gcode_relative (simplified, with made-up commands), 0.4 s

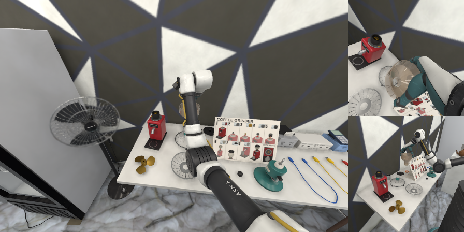R 614 -244 387, 0 0 -100, 99 -13 0, 96, tips 15 -16 120, 21 112 120, 4 110 124, -12 105 122, -28 101 104. Base. Camera 84 -25 725, 80 -20 -57, -24 -97 0

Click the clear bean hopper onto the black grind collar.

G91 G1 X36.0 Y64.7 Z56.8 A-0.3 B-0.4 C8.2 S96.0
